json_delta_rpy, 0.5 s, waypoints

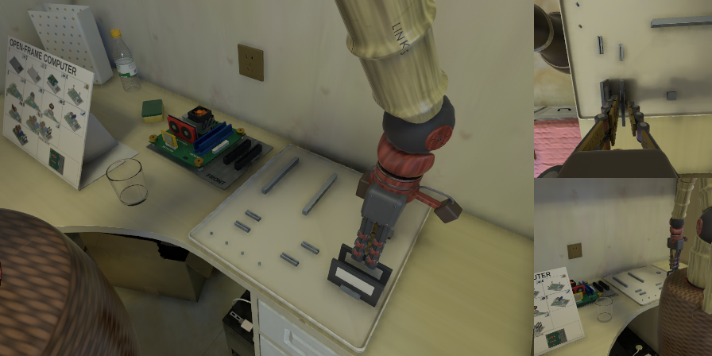R 384 -484 876, -1 1 -100, 94 -33 -1, 19. Base. Camera -2 -407 1379, 70 21 -68, 29 -96 0

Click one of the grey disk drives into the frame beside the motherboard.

{"arm": {"position": {"x": 0.0, "y": 0.0, "z": -24.0}, "rotation": {"roll": -0.1, "pitch": -0.1, "yaw": 0.0}, "grip": 0.00}, "base": {"forward": 0.2, "left": -0.1, "turn_left": 0.0}}
